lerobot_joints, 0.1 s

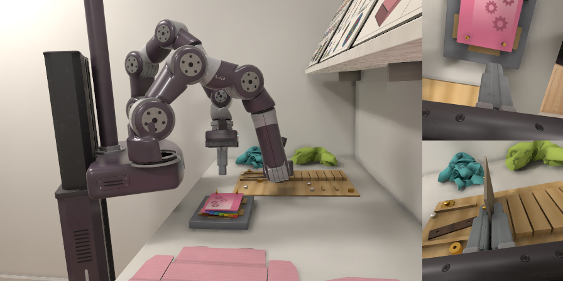R joints -4 38 57 72 -64 -72 -169, 501 32 58, 42 88 -21, 90 -43 0, 7. L joints -44 3 44 102 29 30 84, 265 -84 100, -11 -23 -97, -91 42 0, 0. Torso joints 663. Base. Camera 13 -1036 356, 22 96 -16, 97 -24 -6
{"right_j1.pos": -4.0, "right_j2.pos": 38.2, "right_j3.pos": 57.1, "right_j4.pos": 71.9, "right_j5.pos": -63.6, "right_j6.pos": -72.0, "right_j7.pos": -168.6, "right_grip.pos": 7, "left_j1.pos": -44.1, "left_j2.pos": 2.6, "left_j3.pos": 43.9, "left_j4.pos": 101.9, "left_j5.pos": 28.8, "left_j6.pos": 29.9, "left_j7.pos": 84.2, "left_grip.pos": 0, "t1.pos": 662.7, "forward.pos": 0.0, "left.pos": 0.0, "turn_left.pos": 0.0}

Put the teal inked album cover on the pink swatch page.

{"right_j1.pos": -3.8, "right_j2.pos": 37.0, "right_j3.pos": 57.1, "right_j4.pos": 72.8, "right_j5.pos": -63.9, "right_j6.pos": -71.9, "right_j7.pos": -168.3, "right_grip.pos": 0, "left_j1.pos": -44.1, "left_j2.pos": 2.6, "left_j3.pos": 43.9, "left_j4.pos": 101.9, "left_j5.pos": 28.8, "left_j6.pos": 29.9, "left_j7.pos": 84.2, "left_grip.pos": 0, "t1.pos": 662.7, "forward.pos": 0.2, "left.pos": 0.0, "turn_left.pos": 0.0}
